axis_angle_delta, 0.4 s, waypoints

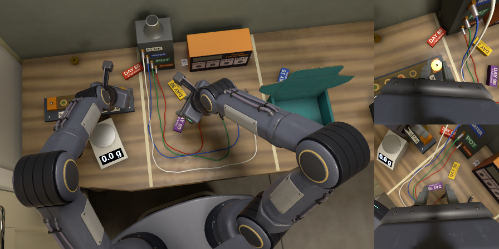R 432 -116 974, 31 29 -91, 69 -73 0, 42. L 563 50 908, 39 -29 -87, -59 -81 0, 27. Base. Camera 109 -14 1965, 26 -9 -96, -32 -95 0

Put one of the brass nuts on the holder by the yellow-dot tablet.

right position: 0.0 -0.1 0.0
left position: 0.1 0.2 -0.8; rotation: 0.11 0.44 0.89 0.9; gripper: 2.2
base: 0.1 0.0 0.1
